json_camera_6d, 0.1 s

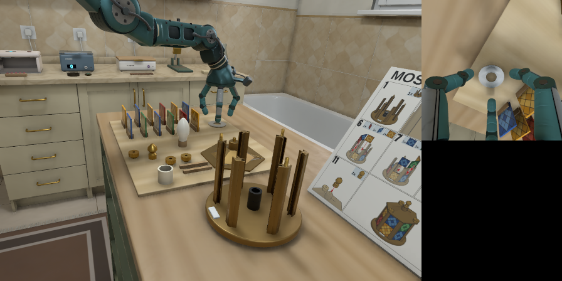R 24 -89 920, -7 92 39, -87 13 -47, 75, tips 0 -46 152, 40 23 153, -40 23 153. Base. Camera 324, 7 -92 -39
{"arm": {"position": [0.024, -0.089, 0.920], "rotation": [0.480, 0.373, -0.794, -0.875, 0.134, -0.466], "gripper": 0.075, "thumb": [0.000, -0.046, 0.152], "index": [0.040, 0.023, 0.153], "middle": [-0.040, 0.023, 0.153]}, "base": [0.000, 0.000, 0.000]}

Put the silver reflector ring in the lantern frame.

{"arm": {"position": [0.024, -0.087, 0.921], "rotation": [0.480, 0.373, -0.794, -0.875, 0.134, -0.466], "gripper": 0.076, "thumb": [0.000, -0.046, 0.152], "index": [0.041, 0.024, 0.153], "middle": [-0.040, 0.023, 0.153]}, "base": [0.000, 0.000, 0.000]}
